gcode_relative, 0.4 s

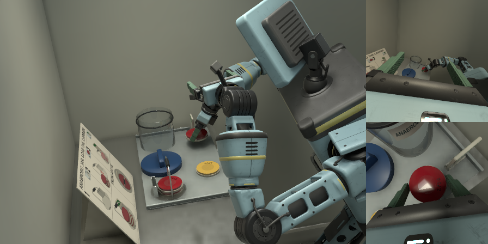R 461 -495 62, 45 -18 -88, -38 -92 0, 92. L 426 18 512, 26 -96 -7, -96 -27 7, 110. Base. Camera 526 1376 1098, -1 -89 -46, -99 6 -10

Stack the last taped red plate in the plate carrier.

T1 G91 G1 X6.5 Y90.9 Z3.1 A-0.1 B0.0 C7.5 S87.5
